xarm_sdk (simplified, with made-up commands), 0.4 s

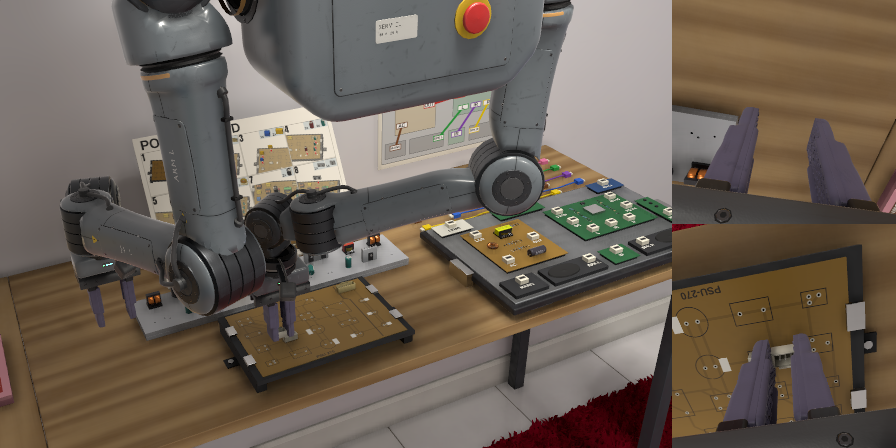R 210 77 53, 0 0 -100, 0 100 0, 17. L 329 320 93, 0 0 -100, 0 100 0, 40. Base. Camera -787 451 840, 79 -38 -49, -45 -89 -2
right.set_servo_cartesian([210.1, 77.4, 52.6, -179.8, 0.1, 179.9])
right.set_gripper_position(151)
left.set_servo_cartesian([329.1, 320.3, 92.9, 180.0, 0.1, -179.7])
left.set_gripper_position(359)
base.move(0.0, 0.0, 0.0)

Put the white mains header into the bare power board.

right.set_servo_cartesian([179.9, 107.2, 50.8, -180.0, 0.0, 179.9])
right.set_gripper_position(0)
left.set_servo_cartesian([329.1, 320.1, 92.9, 180.0, 0.1, -179.7])
base.move(-0.2, 0.0, 0.0)
